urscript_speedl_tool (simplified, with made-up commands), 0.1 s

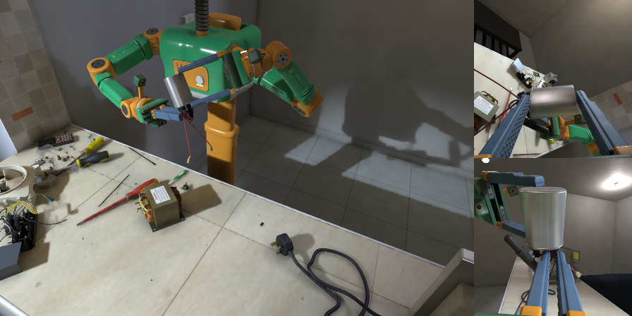R -117 388 641, 72 -29 -63, -65 3 -76, 9. L -97 322 662, -92 26 -31, -37 -83 41, 70. Camera 681, 3 63 78, 100 -5 0

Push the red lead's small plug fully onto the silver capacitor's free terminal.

right: speedl(in_tool([0.000, 0.000, 0.000, 0.00, 0.00, 0.00]), a=5)
right: rq_move(255)
left: speedl(in_tool([0.000, 0.000, 0.000, 0.00, 0.00, 0.00]), a=5)
left: rq_move(64)
